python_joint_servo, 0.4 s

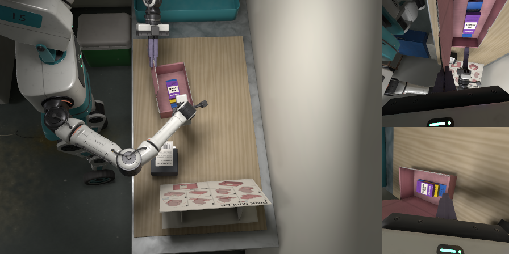R joints 92 45 -99 85 -66 67 33, 523 -164 99, 0 43 -90, 0 -90 -43, 0. L joints 116 36 -111 96 -24 53 133, 432 -21 287, -16 -77 -62, 97 0 -25, 2. Torso joints 401. Base. Camera 381 -797 1616, 11 33 -94, 98 -20 4
right.servo_j([1.608, 0.794, -1.732, 1.484, -1.160, 1.172, 0.583])
right.gripper.move(0.000)
left.servo_j([2.030, 0.635, -1.935, 1.678, -0.416, 0.929, 2.322])
left.gripper.move(0.002)
torso.move(0.401)
base.move(0.000, 0.000, 0.000)

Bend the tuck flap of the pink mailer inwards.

right.servo_j([1.597, 0.785, -1.741, 1.474, -1.170, 1.165, 0.581])
left.servo_j([1.802, 0.433, -1.925, 1.203, -0.138, 1.371, 2.456])
left.gripper.move(0.000)
base.move(0.000, 0.000, 0.001)
